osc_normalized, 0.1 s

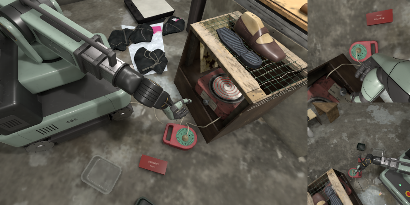R 464 -413 266, 94 8 -34, -32 -18 -93, 36, tips 15 21 124, 24 73 125, 6 72 125, -10 41 66. Camera 215 -644 825, 21 47 -86, 91 -41 -1

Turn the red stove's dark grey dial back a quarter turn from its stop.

done
